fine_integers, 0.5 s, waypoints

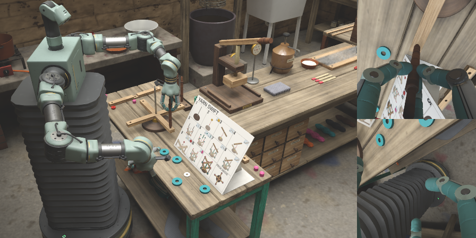R 441 -391 937, 5 56 -83, -50 -70 -51, 102, tips 0 -85 146, 20 12 147, -60 34 147. L 533 38 952, -3 -4 -100, 12 99 -4, 8, tips 0 9 145, 13 -8 146, -11 -7 145. Base. Camera 554 -1548 1959, 1 83 -56, 100 -2 -1
44066,-39072,93722,-24600,6785,1413,10205,0,-8518,14584,1989,1156,14663,-5987,3409,14702,53264,3754,95153,-1929,-31094,628,804,0,853,14487,1266,-790,14552,-1078,-651,14514,0,0,0

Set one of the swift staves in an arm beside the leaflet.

44073,-39069,93687,-24629,6791,1396,10131,0,-8488,14608,1990,1196,14678,-5989,3422,14694,53177,3755,94379,-1935,-31098,629,2691,0,-1527,12799,-2121,1135,11554,2422,749,11714,6,9,-10
